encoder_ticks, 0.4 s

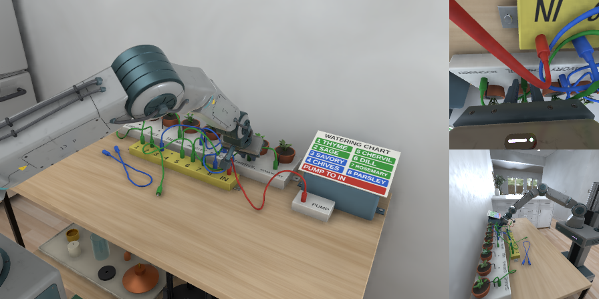R joints 40 62 34 78 -36 12 -4, 780 -197 58, 64 6 -77, -9 100 0, 23. Torso joints 427. Base. Camera -75 -588 625, 75 42 -51, 51 -86 4
2503,2750,2439,2935,1642,2189,2001,23,427,0,0,2048

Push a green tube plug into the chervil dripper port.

2565,2656,2469,3047,1655,2195,1994,23,427,0,0,2048
